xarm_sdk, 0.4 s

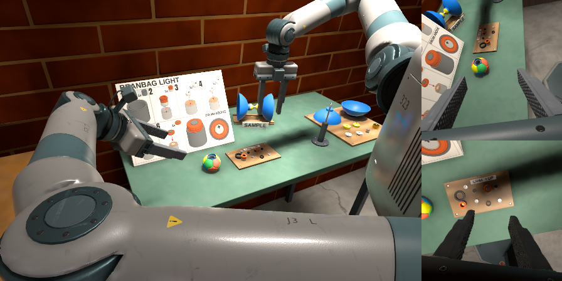R 332 -460 199, 0 0 -100, -96 -28 0, 56. L 583 -140 227, -47 -65 -60, -73 66 -15, 84. Base. Camera 376 406 616, 15 -82 -55, -98 -20 2
right.set_servo_cartesian([332.2, -460.1, 199.4, 179.9, 0.3, -73.5])
right.set_gripper_position(374)
left.set_servo_cartesian([583.1, -139.9, 227.3, -166.4, -51.6, -142.9])
left.set_gripper_position(556)
base.move(0.0, 0.0, 0.0)

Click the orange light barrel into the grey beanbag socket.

right.set_servo_cartesian([346.6, -452.1, 148.7, 179.8, 0.1, -90.5])
left.set_servo_cartesian([558.2, -208.9, 164.0, -169.0, -60.9, -133.8])
